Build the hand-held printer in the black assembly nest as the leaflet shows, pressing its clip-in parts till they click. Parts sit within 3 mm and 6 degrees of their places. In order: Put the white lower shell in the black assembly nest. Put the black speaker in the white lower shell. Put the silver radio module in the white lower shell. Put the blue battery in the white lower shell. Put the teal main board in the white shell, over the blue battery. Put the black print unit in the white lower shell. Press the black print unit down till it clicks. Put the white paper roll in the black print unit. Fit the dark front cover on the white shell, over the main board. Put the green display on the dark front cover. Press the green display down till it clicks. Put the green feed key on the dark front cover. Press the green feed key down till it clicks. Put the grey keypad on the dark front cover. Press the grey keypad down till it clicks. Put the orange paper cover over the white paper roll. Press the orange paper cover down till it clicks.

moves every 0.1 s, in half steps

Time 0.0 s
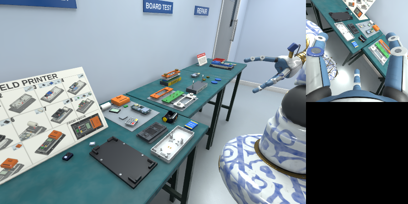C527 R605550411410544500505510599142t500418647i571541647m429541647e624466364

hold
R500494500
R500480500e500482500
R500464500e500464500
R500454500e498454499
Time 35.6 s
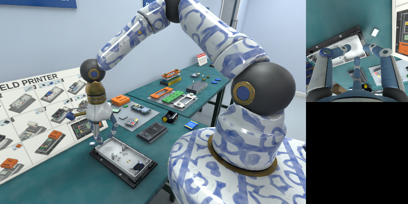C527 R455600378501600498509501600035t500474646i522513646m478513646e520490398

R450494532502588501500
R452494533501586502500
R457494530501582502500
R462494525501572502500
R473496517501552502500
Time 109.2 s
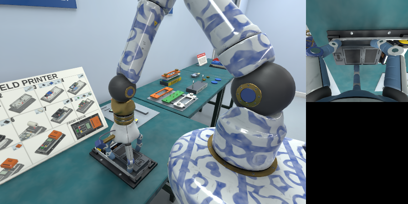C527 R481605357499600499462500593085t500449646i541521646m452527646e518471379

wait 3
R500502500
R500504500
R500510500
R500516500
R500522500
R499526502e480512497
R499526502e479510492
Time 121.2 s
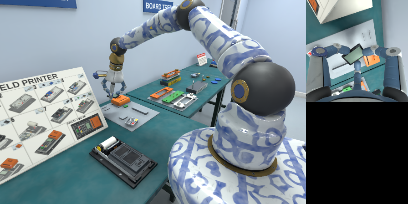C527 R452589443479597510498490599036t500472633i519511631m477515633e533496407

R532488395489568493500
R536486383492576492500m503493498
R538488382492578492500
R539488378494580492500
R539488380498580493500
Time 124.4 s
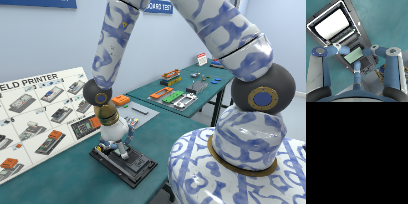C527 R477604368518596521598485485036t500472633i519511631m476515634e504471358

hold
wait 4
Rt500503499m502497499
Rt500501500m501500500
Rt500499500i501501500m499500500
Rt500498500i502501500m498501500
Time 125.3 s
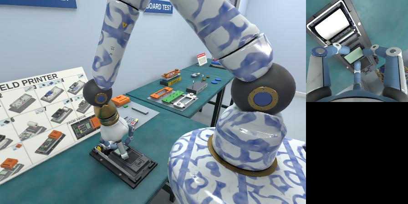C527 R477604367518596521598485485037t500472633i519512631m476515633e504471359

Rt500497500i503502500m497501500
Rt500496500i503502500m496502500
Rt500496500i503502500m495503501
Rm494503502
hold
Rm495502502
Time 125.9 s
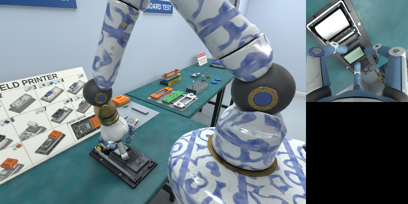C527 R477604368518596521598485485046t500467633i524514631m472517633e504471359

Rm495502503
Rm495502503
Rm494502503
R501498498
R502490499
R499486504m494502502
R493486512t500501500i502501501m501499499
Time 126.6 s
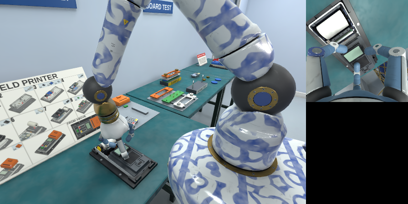C527 R477602368518596521598485485050t500467633i524514631m467519636e505470359

R486490523t500501499i503501501m504498497
R481496532i503501501m505497497
R484502529i502501501
R491508516
R499510504
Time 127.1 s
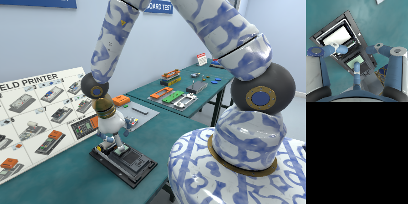C527 R474602374518596521598485485048t500468632i527516632m472516633e505471362

R500510500
R501512498i501500500
R498516499m500500501
R500520500
R499524502m497499504
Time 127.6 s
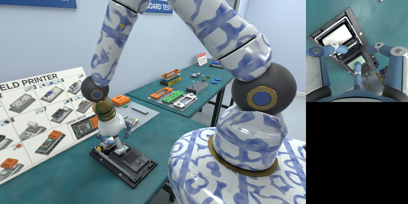C527 R474605373518596520598485485046t500468632i528516632m476517627e503473362

R501524502m495499506
R501522504m494499508
R500522506t500500501m492499509
Rm490500510
Rm489500511
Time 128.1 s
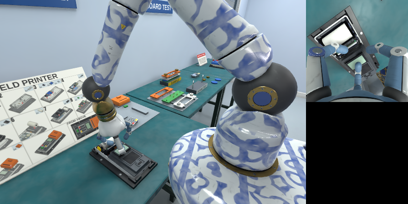C527 R474605373517597519598485485045t500468632i528516632m478517627e503473363

Rm488500512
Rm487500513
Rm485500513
R500524506504500499500t500499501m484499513
Rm483499512
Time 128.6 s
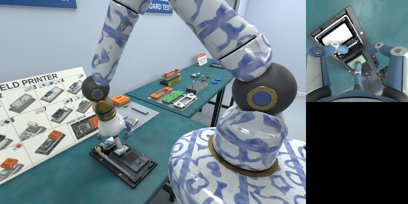C527 R474605372518597518598485486045t500468633i528516632m478517629e503473364

R500520506
R500510506m482499511
R500494508m481498511
R500472506t500500499m482498509
R499462518505510503500t500505499i496498500m498498501
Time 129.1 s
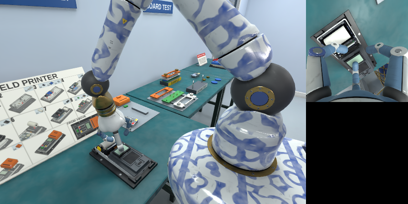C527 R474600374518596519598485485053t500468633i528516632m463514639e506471363

R497468541504522507500m507501495
R495482573503538513500i496498500m513499494
R491496603504554518500t500502500m505501497
R493504620502564517500t500499500m503500498
R492504628501570519500t500499500m503499499e520528572
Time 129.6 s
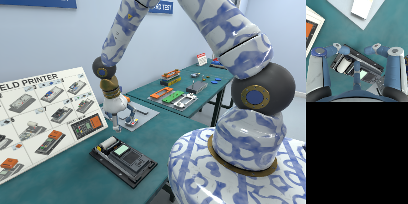C527 R472598398514598514582497443039t500472632i523513632m475514633e511471371

R491504632501572519500t500501500m502499500e532538587
R491504634500572516500e540548591
R491504634498570516500e539556587
R491504632498570516500e538564583
R492504630498572514500e536574580
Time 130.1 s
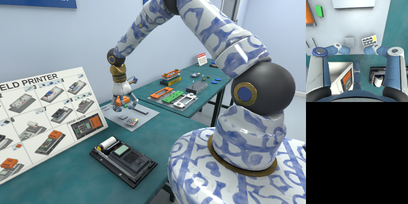C527 R469599432507600506529504404037t500474632i523513632m477514633e521484394

R492504630496572514500e530586572
R492504622495566511500e519592559
R492504608495560509500e505592543
R493504579498544508500
R496502546499526504500
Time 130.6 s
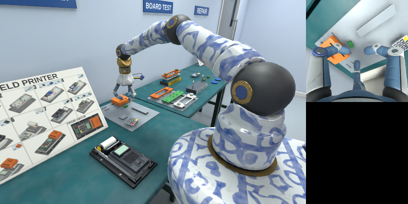C527 R467600460501600500477500403037t500474632i523513632m477514633e524507408

R497500520499512502500
hold
hold
hold
hold
hold
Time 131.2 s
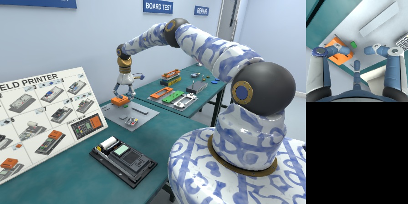C527 R467600461500600500474500404037t500474632i523513632m477514633e523510409

R499508502
R499518502
R500536500502500501500
R500546500
R502542501
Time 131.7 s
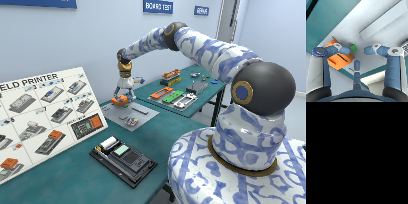C527 R467607461500600500474500404037t500474632i523513632m477514633e522514409

R501534502
R500528500
R500526500
R500518500
R500510500
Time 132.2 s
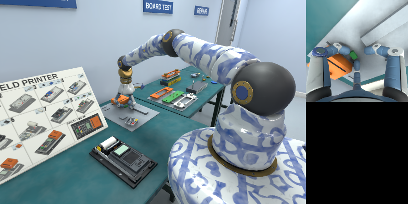C527 R467614461500600500474500404037t500474632i523513632m477514633e522519410

hold
hold
R500500500
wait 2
R498500499
R498502499498500499500t500502500i498499500m502499500
Rt500508500i493496500m507496500
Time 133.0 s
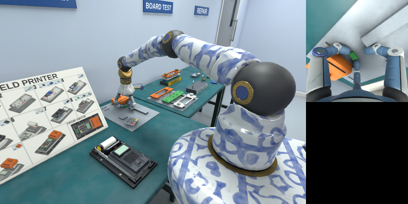C527 R467615461500600500474500404036t500474632i523513632m477513633e521520410

Rt500500499i499499500m502499499
Rt500502499i496498499m504498498
Rt500502500i497498500m504498500
Rm503498501
Rt500498501i496498501m499500501
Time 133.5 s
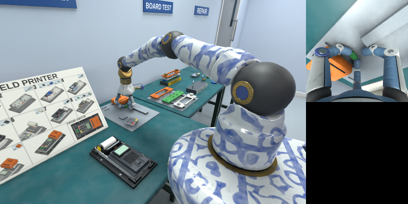C527 R467615461500600500474500404025t500478633i517510632m482511633e521520410

Rt500500499i499500499m501498498
Rt500503498i497499498m504497497
hold
Rt500504499i498498499m504497498
Rm504495498
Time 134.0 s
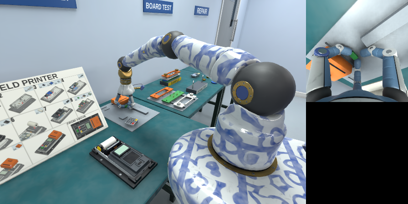C527 R467615461500600500474500404023t500478632i514508631m484512632e521520410

Ri499499499
hold
hold
R501490498
R501478496500498500500
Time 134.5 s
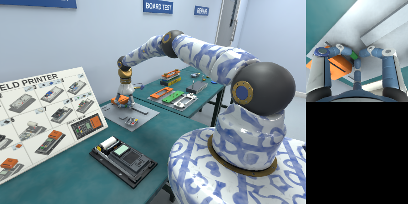C527 R467614461500600500474500403021t500478633i513507630m484511633e521519410

R504462486500488500500
R508456471500474500500
R513464443500452500500
R520478416499430498500
R525488399499414498500
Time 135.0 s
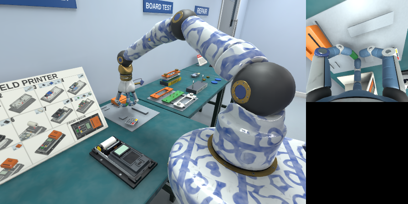C527 R470605447501600500516500401021t500478633i513507630m484511633e528504409

R525492391499406498500m502494497
R526492389499404498500
R526492389499406498500e534460490
R526494389497404497500
R526494389497404497500
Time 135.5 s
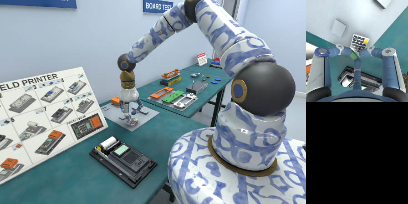C527 R477603418502600500586499449022t500478633i513507630m483511633e538490406

R526494387497404497500
R526492389497404497500
R526492389495406497500
R526494389495406497500
R526494389494404498500
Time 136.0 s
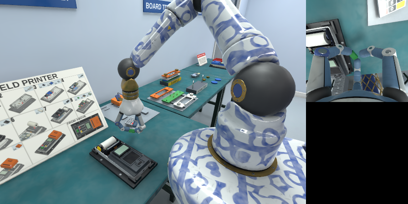C527 R484601388503600500594497534022t500478633i513507630m483511633e540482401

R524494388494404498500e493494494
R524492388494404498500e485498494
R523494390494406498500e477502494
R523504400494414498500e466508495
R518512416496428499500e459516497
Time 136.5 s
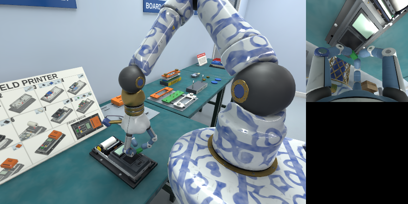C527 R491600360504600499537499593022t500478633i513507630m483511633e535481399

R513514443496452499500
R508512471496476499500
R503506490498492499500
hold
Rt500505497m502494498
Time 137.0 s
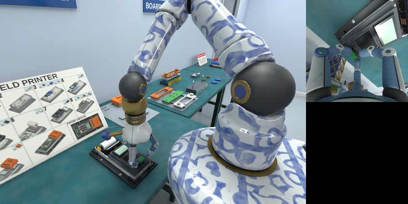C527 R492602354505600499521500598022t500478633i513507630m483511633e530483398

R500500500
hold
hold
R497502497500496500500
R495504497500494500500
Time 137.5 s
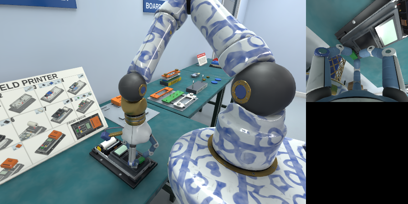C527 R492603354505600499520500598022t500478633i513507630m482511633e529484398

R497504497
R499506498500498500500
R498508499t500504498m504495497
R498508499
R500506500
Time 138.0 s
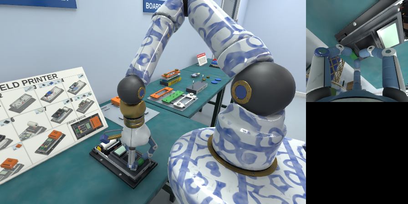C527 R491604354505600499518500598022t500478633i513507630m482511633e527485399

hold
R499504502
hold
hold
hold
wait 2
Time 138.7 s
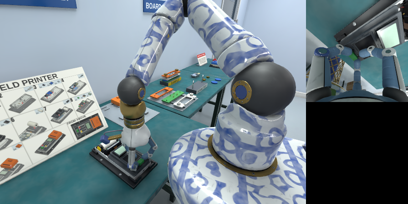C527 R491605354505600499518500598022t500478633i513507630m482511633e527485399

R500498500
R500496500
R500494500
hold
hold
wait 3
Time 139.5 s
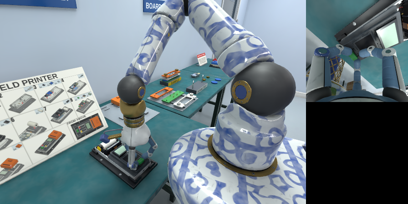C527 R491604354505600499518500598022t500478633i513507630m482511633e527485399

R502500501502500507500
R502500501505498512500
R502500501505498512500
R500502500504500509500
R500504500
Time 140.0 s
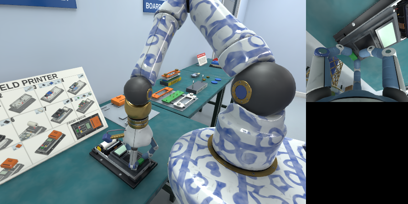C527 R491604354497600502518499598022t500478633i513507630m482511633e528482397

R500506500
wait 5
R500500500
hold
hold
hold
R500500500
hold
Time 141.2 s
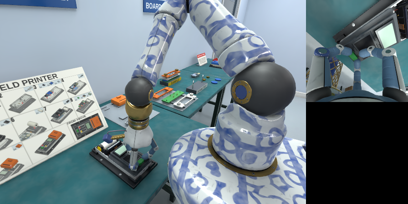C527 R491605354497600502518498598022t500478633i513507630m483511633e528483397

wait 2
Rt500503499m503496498
Rt500501500m501499500
Rt500499500i501500500m499500500
Rt500498500i502501500m498501500
Rt500497500
Rt500497500i503502500m497501500
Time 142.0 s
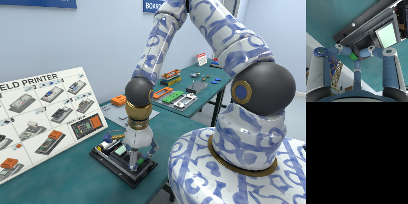C527 R491605354497600502518499598025t500476633i514508630m481512633e528483397

Rt500496500i506504501m496502500
Rt500498500i507504502
hold
Ri504502502m499500500
hold
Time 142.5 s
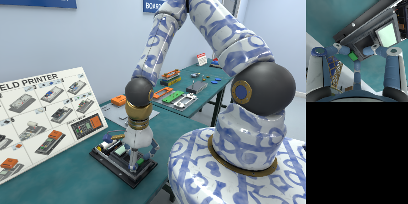C527 R491605354497600502518499598035t500473633i521512632m478514633e528483397

hold
R500498500
R500492500
R498486499
R494484492
R487486486
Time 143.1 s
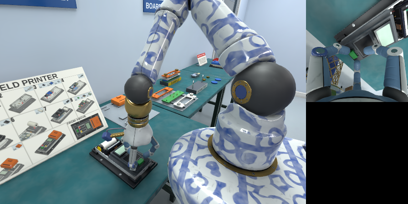C527 R491602353496600502518498598037t500473633i523513633m477513633e528481396

R482494483
R482502483
R489508489
R495508497
R498510499
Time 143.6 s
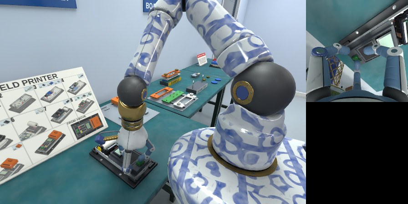C527 R487603350497600502518498598037t500473633i523513633m477513633e524482395

R500512500
R498512499
Rm499500502
R496508499m498500503
hold
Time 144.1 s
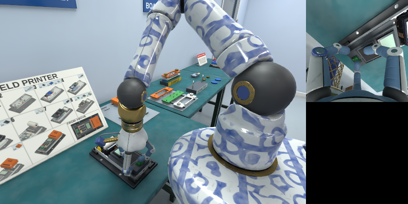C527 R487604350497600502518498598036t500473633i523513633m478514630e523483395

Rm497500504
Rm497500505
hold
Rm496499506
R498504499
R498498499m495499507
R498488499t500497500i503502500m492501507
R498472506499498502500t500493502i508505503m486505508e525484499
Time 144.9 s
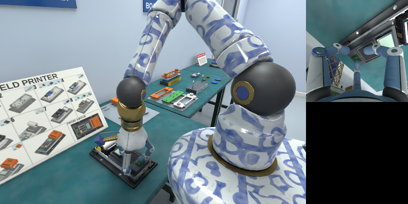C527 R487603350497600502518498598038t500472633i523513633m476513635e524482394

R499462518500494500500t500490507i510506508m482509510
R498470547500486500500m493506504
R494488577501478498500m500502500
R491500603501470498500t500498501m504499498
R489504619501464498500t500499500e565532544
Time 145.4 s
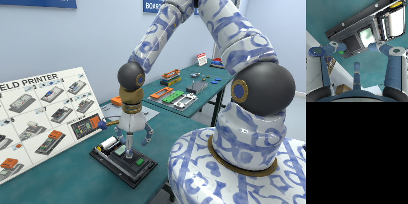C527 R486597365497600502502498600061t500463640i534519641m465520641e537480399

R489506627501460498500
R490506630501460498500t500499501
R490506630501460498500t500499501
R490506628502460499500
R488506629502460499500
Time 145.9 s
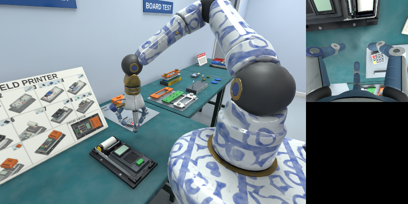C527 R483599399499600500466500594062t500461641i534519641m466519641e551491409

R489504625502462499500
R490504613502464499500e508548523
R492504593502470499500e503544519
R492502562502480499500e497526510
R494500531502490501500
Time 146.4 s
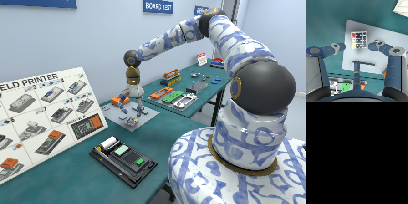C527 R481600426500600499441501581062t500461641i534519641m466519641e553502414

R497500510502496501500
R499500502
hold
hold
hold
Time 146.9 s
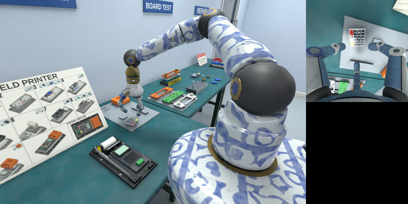C527 R480601427500600500440500580062t500461641i534519641m466519641e553503414

B497499500
B487495500
B475490500
B464486500
B459484499
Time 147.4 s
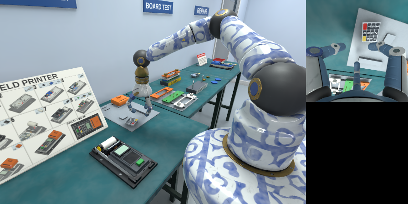C527 R493601427500600500440500580062t500461641i534519641m466519641e563503414

B460485499
B467487500
B479491500
B491496500
hold
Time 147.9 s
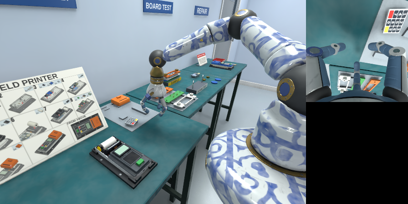C527 R506600427499600500440500580062t500461641i534519641m466519641e579503414

hold
hold
hold
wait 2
Rt500498501i502502501m499501501
Rt500487506i512507506m489507506
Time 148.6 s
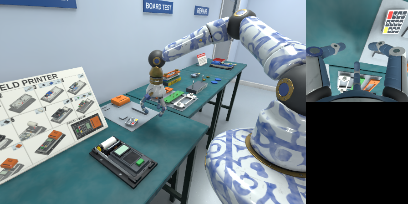C527 R506601427500600500440500580065t500459642i535520641m465520642e579503414

Rt500471508i522513508m476514508
Rt500464504i530517505m472516505
Rt500476500i526515500m475515499
Rt500486498
Rt500493498m493504498
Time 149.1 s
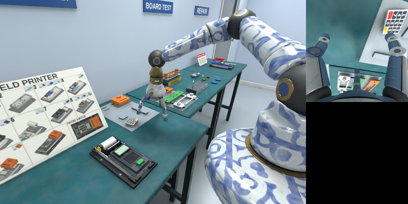C527 R506601427500600500440500580142t500420647i570541647m430540647e579503414

Rt500496499
Rt500499500
hold
R500494500
R500488500t500501500i499500500m501500500
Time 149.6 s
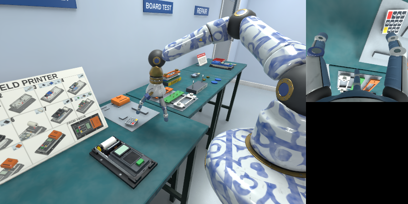C527 R506600427500600500440500580142t500418647i571541647m429541646e579502414

R496478499501502502500t500507500i495497500m506497500
R490470497502506507500t500512500i490494500m510494500
R473476491504516516500t500511500i491495500m510494500
R454490488507528527500t500509499i492495499m510494499
R436504485510538538500t500506500i492495500m510494500
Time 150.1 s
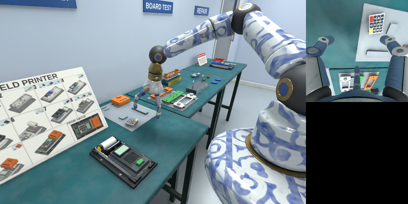C527 R498595426486599506454488588117t500433647i558534647m444533647e580498412

R424508482510544548500t500505500i491495500m510494500
R425508480505542549500t500505500i491495500m511494500e491492495
R435508480501536544500t500507500i491495500m510494500e489504501
R455506484499524533500t500508500i491495500m509495500e493506502
R474504489499512520500t500508500i491495500m504497500e497506503
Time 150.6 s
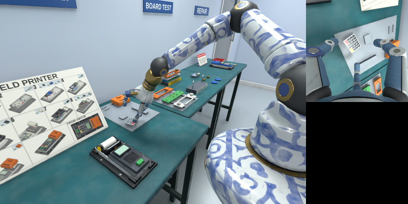C527 R481597421456588518490475596088t500443647i545526647m458524647e577497411

R489502495499506510500t500508500i496498500m503498500
Rt500508500i496498500
Rt500497500i499499500
Rt500502500i492495499m507496500
Rt500503500i499499500m501500500
